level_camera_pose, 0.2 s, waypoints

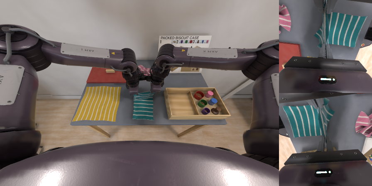R 84 504 355, -7 99 13, 1 -13 99, 7. L -22 515 347, 9 99 14, -1 14 -99, 2. Base. Head 0 56. Camera 629, 0 83 55, 100 0 0
R521626339493599513501487599007 L494629337509599514499514401002 B500500500 E500500

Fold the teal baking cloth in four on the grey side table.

R521627338494599515501486599006 L494629336509598515499515401003
